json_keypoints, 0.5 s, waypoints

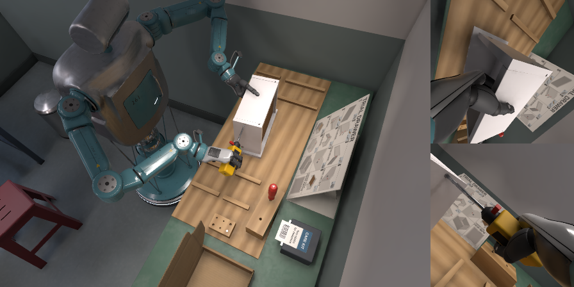R 620 -108 187, 53 11 -84, 84 9 54, 0, tips 19 42 120, 22 50 114, 5 37 100. L 567 194 227, 93 -34 14, -14 2 99, 9, tips 18 -30 127, 22 -55 125, 5 -54 122. Base. Camera 866 -537 1172, -32 42 -85, 89 45 -11
{"right": {"points": [557.4, -121.7, 288.2, 612.1, -109.1, 181.6, 628.9, -107.3, 192.4], "thumb": [19.5, 42.2, 119.7], "index": [22.5, 50.2, 114.3], "middle": [5.3, 37.3, 100.2]}, "left": {"points": [455.8, 235.1, 210.5, 565.4, 194.5, 241.2, 569.4, 193.9, 212.3], "thumb": [18.1, -30.5, 127.0], "index": [22.4, -55.1, 124.5], "middle": [4.7, -54.4, 122.3]}, "base": [0.0, 0.0, 0.000]}

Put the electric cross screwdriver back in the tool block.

{"right": {"points": [555.1, -109.3, 290.1, 608.4, -98.7, 182.6, 625.3, -96.7, 193.1], "thumb": [24.5, 71.9, 102.2], "index": [18.4, 32.7, 101.9], "middle": [6.0, 27.3, 83.7]}, "left": {"points": [456.3, 227.4, 210.2, 565.7, 185.4, 237.8, 568.7, 184.7, 218.1], "thumb": [15.1, -49.6, 122.1], "index": [20.4, -42.9, 119.2], "middle": [4.9, -45.5, 118.0]}}
